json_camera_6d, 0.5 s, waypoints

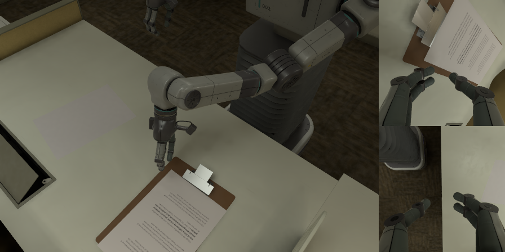R -102 -353 1090, -1 63 78, -64 59 -49, 45, tips 0 -31 146, 12 30 147, -12 30 146. L -73 98 870, -7 86 51, -19 49 -85, 28, tips 0 23 146, 12 -22 146, -12 -22 147. Camera 833, 1 -63 -78
{"right": {"position": [-0.102, -0.353, 1.090], "rotation": [0.768, 0.502, -0.398, -0.641, 0.594, -0.486], "gripper": 0.045, "thumb": [0.000, -0.031, 0.146], "index": [0.012, 0.030, 0.147], "middle": [-0.012, 0.030, 0.146]}, "left": {"position": [-0.073, 0.098, 0.870], "rotation": [0.979, 0.159, -0.125, -0.188, 0.493, -0.849], "gripper": 0.028, "thumb": [0.000, 0.023, 0.146], "index": [0.012, -0.022, 0.146], "middle": [-0.012, -0.022, 0.147]}}

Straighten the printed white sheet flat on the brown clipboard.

{"right": {"position": [-0.102, -0.353, 1.090], "rotation": [0.768, 0.502, -0.398, -0.641, 0.594, -0.486], "gripper": 0.044, "thumb": [0.000, -0.032, 0.146], "index": [0.012, 0.030, 0.147], "middle": [-0.012, 0.030, 0.147]}, "left": {"position": [-0.083, 0.176, 0.877], "rotation": [0.979, 0.160, -0.125, -0.182, 0.416, -0.891], "gripper": 0.028, "thumb": [0.000, 0.023, 0.146], "index": [0.012, -0.022, 0.146], "middle": [-0.012, -0.022, 0.147]}}
